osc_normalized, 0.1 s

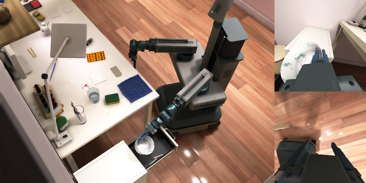R 465 -275 556, 0 0 -100, 0 -100 0, 80. L 606 491 706, 85 38 -37, 49 -83 27, 10. Camera 805 1230 2432, -14 -54 -83, -97 22 1

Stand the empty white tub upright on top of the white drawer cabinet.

[0.000, 0.000, 0.000, 0.000, 0.000, 0.000, -1.00, 0.124, 0.046, 0.000, 0.144, 0.067, -0.051, 0.84]
